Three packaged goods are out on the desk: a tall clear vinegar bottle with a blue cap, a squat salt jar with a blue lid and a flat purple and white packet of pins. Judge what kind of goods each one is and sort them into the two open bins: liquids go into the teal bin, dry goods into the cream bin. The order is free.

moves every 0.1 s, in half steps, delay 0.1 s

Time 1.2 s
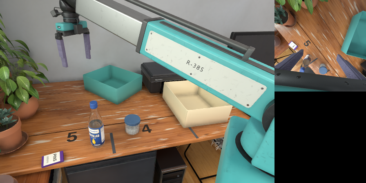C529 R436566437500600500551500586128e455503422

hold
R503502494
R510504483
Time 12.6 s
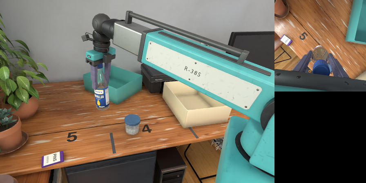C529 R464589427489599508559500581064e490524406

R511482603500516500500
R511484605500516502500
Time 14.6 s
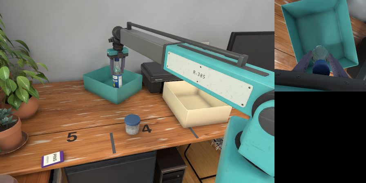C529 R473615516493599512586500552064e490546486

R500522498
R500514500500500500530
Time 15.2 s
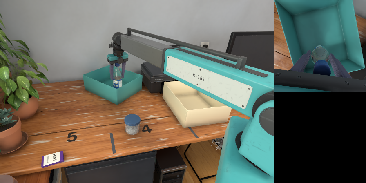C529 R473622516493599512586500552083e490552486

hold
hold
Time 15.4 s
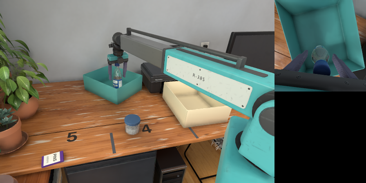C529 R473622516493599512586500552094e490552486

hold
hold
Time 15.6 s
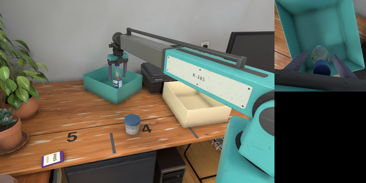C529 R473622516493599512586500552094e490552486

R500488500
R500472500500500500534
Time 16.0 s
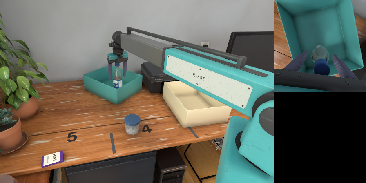C529 R473619516493599512586500552094e490550486

R500404500
R500398498
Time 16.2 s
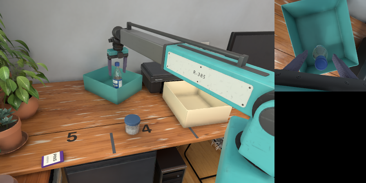C529 R473611516493599512586500552104e490542486

R497400492
R492410479500498500500
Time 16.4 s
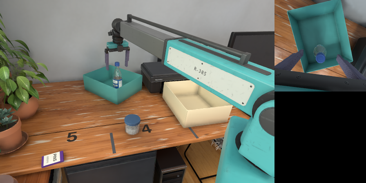C529 R473600516493599512586500552128e490532486

R481436452498492500500
R472464425498486500500
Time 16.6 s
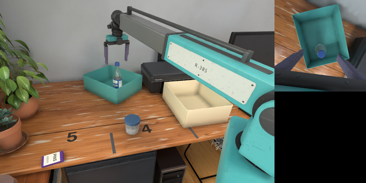C529 R472590514493599512585500552128e490524484

R464492407498480498500
R463508401498478498500
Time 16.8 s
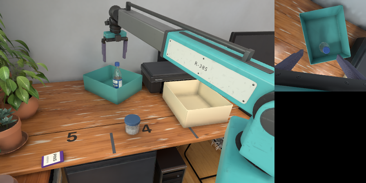C529 R469586506492599511583500556128e488520478

R463520399498476498500
R463528401498474498500
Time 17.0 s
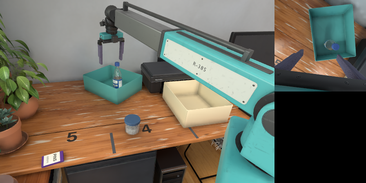C529 R465586496492599510578500563128e485520469

R463530403498472498500
R463532403498470498500
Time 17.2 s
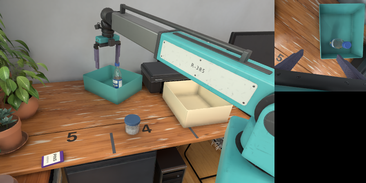C529 R461589485492599509571500570128e482523459

R463532403498470498500
R463532403498468498500
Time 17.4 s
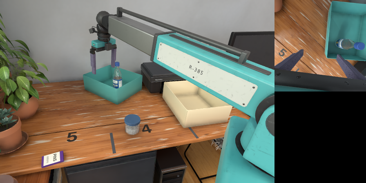C529 R457593474492599507563499578128e479526450

R463530403496468496500
R463530403496468496500
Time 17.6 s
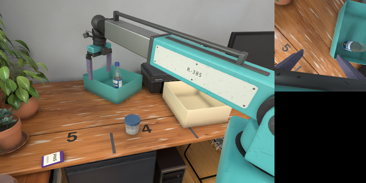C529 R453596464492600506553499585128e476529442

R463532403498466498500
R465532403498466498500
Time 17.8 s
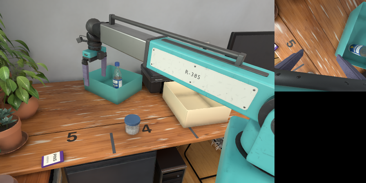C529 R449599453493600504543500590128e472532434

R466530405498466496500
R464530405500466496500
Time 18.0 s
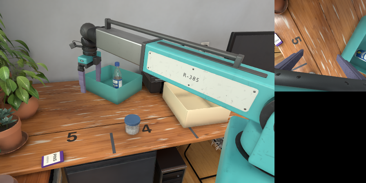C529 R446602445493600503533500594128e469535425

R463532403500466498500
R465534403498468498500
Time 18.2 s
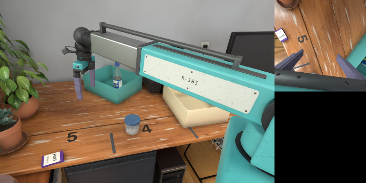C529 R442606433495600502518499598128e465538416

R466534405498468496500
R464534405500470496500
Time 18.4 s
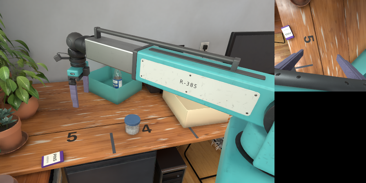C529 R438610422495600501506500600128e462541408

R466536407500472498500
R466538407500472498500
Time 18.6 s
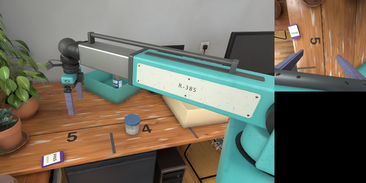C529 R434614412497600500494500600128e457544399

R466542409500474498500
R466546409500476498500
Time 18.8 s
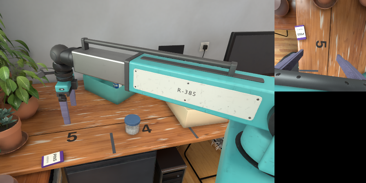C529 R430618402498600500483499599128e454548390

R466548411498478498500
R469552415498480498500
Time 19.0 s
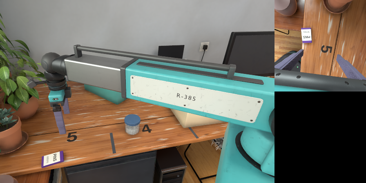C529 R427623392499600500474499597128e450552382

R469558421500484500500
R474562430500486500500
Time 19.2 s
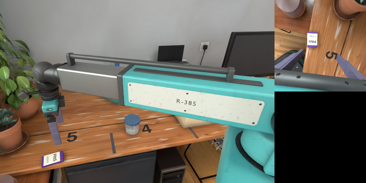C529 R423628383500600500467500594128e447557374

R480560448500490500500
R488556467
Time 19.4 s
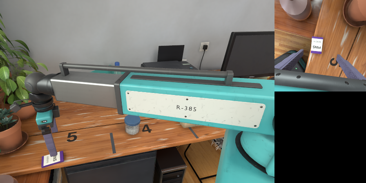C529 R420635375500600500462500593128e444563367

R494540485498498500500
R497524494
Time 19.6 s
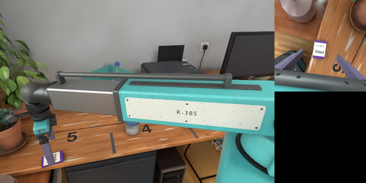C529 R419640371500600501460500592128e443568364

R498510498
R500504500
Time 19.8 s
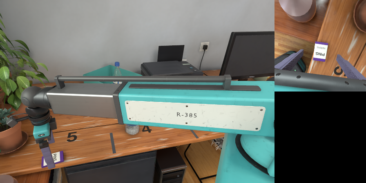C529 R419644370500600500460500591128e442570363

hold
hold
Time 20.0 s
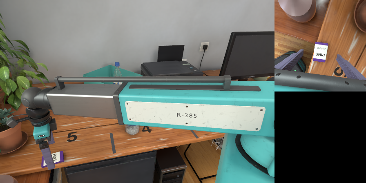C529 R419645370500600500460500591128e442571363

R500510500
R500520500
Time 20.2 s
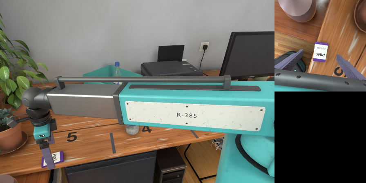C529 R419645370500600500460500591128e442571363

R500526500
R500526500
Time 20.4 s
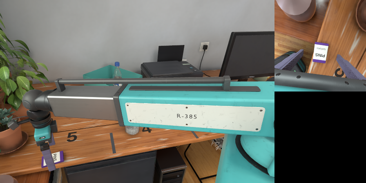C529 R419648370500600500460500592128e442573363

R500520500
R500512500
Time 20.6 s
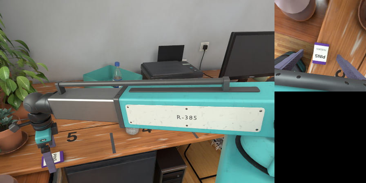C529 R419650370500600500460500592128e442575363

R500506500
hold
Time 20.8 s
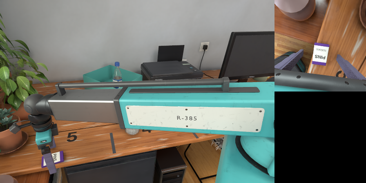C529 R419652370500600500460500592128e442577363

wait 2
R500500500500500500460
R500500500500500500460
R500500502500500500460
hold
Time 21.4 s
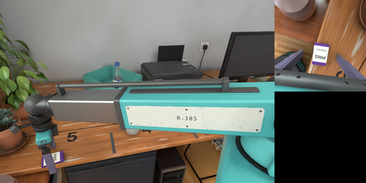C529 R419652370500600500460500592128e442577363

hold
R500498498500500500460
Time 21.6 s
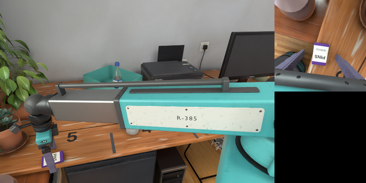C529 R419652370500600500460500591109e442577364

R500498498500500500464
R500500500
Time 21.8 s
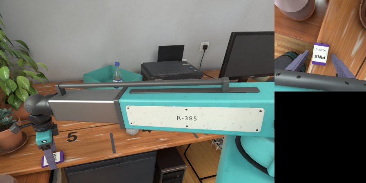C529 R419652370500600500460500592088e442577364

hold
hold
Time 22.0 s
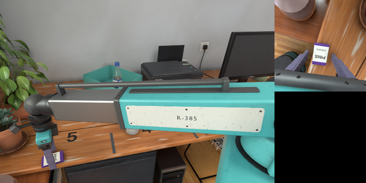C529 R419652370500600500460500591087e442577363

hold
hold
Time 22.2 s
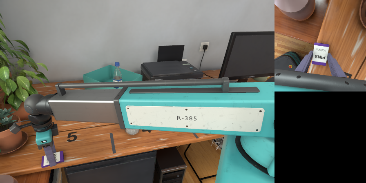C529 R419652370500600500460500591055e442577364

R500494500
R500486500
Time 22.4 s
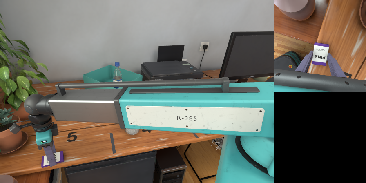C529 R419652370500600500460500591054e442577364

R502472504
R505454508500502500500
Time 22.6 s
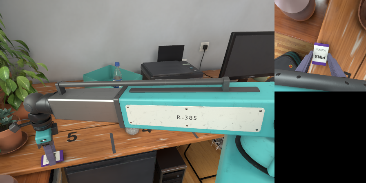C529 R419650370500600500460500591054e442576364

R517440524500504500500
R533438545500508500500
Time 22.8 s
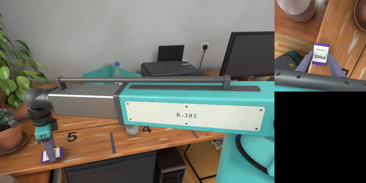C529 R419646371500600500460500592054e443572364

R547446559500510500500
R551456565500512500500
